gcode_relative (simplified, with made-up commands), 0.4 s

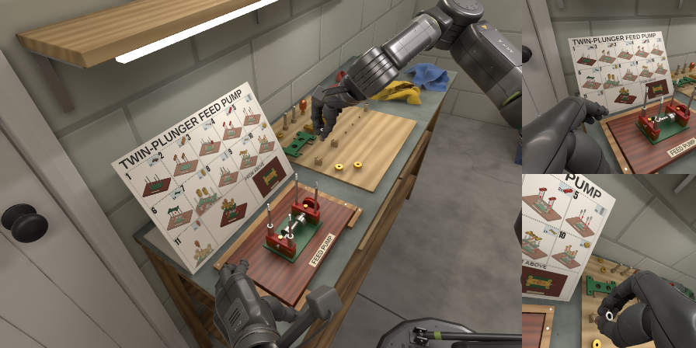R 488 -286 185, 5 -5 -100, 67 -74 7, 3, tips 15 37 124, 24 53 126, 5 57 126, -11 43 56, -22 42 51. L 519 138 152, -13 -60 -79, -89 43 -18, 96, tips 15 12 123, 21 -106 124, 4 -106 125, -13 -107 122, -28 -104 102. Base. Camera 426 362 610, 26 -71 -65, -96 -28 -8

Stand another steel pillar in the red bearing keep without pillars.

T1 G91 G1 X22.9 Y91.2 Z19.7 A0.3 B-0.1 C0.4 S0.0
T1 M100 (middle) -0.5 -1.1 -0.4
T2 G91 G1 X-0.1 Y0.7 Z-0.1
